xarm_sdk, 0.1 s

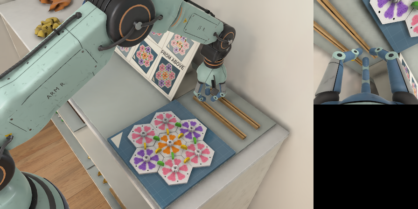R 633 19 76, 5 1 -100, -35 94 0, 19, tips 0 -18 147, 15 9 146, -15 8 146. Base. Camera 74 -425 776, 41 54 -73, 79 -61 -1
arm.set_servo_cartesian([632.9, 19.0, 76.5, -179.8, 2.9, -159.7])
arm.set_gripper_position(113)
arm.move_thumb(0.0, -17.5, 146.5)
arm.move_index(15.4, 9.2, 146.3)
arm.move_middle(-14.7, 8.4, 146.3)
base.move(0.0, 0.0, 0.0)

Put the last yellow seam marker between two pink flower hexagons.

arm.set_servo_cartesian([682.0, 23.2, 73.5, -178.5, 4.7, -153.7])
arm.set_gripper_position(114)
arm.move_thumb(0.0, -17.1, 146.8)
arm.move_index(15.5, 9.1, 146.2)
arm.move_middle(-14.9, 8.7, 146.5)
base.move(-0.1, 0.1, 0.0)
